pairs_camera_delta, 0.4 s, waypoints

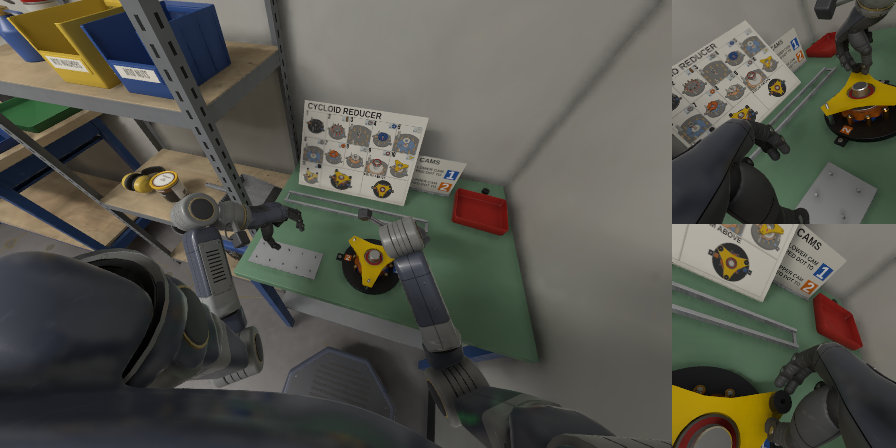R 186 72 650, 0 59 80, 65 -61 45, 34, tips 15 22 124, 23 71 125, 7 71 125, -10 40 66, -21 39 58. L -130 32 613, 26 59 76, -70 66 -28, 64, tips 15 -7 124, 24 -86 126, 6 -86 125, -10 -40 66, -22 -39 60. Base. Head 16 54. Camera 643, 0 -59 -81

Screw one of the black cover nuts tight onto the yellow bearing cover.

R: position x=+1 y=+0 z=+0 rotation rx=+0.6 ry=-8.6 rz=-11.8 grip=-11 thumb thumb_x=+0 thumb_y=+5 thumb_z=+0 index index_x=+0 index_y=-6 index_z=+0 middle middle_x=+0 middle_y=-7 middle_z=+0 ring ring_x=+0 ring_y=+0 ring_z=+1 little little_x=+0 little_y=+0 little_z=+1 | L: position x=+0 y=+0 z=+0 thumb thumb_x=+0 thumb_y=+1 thumb_z=+0 index index_x=+0 index_y=+0 index_z=+0 middle middle_x=+0 middle_y=+0 middle_z=+0 ring ring_x=+0 ring_y=+0 ring_z=+0 little little_x=+0 little_y=+0 little_z=+0
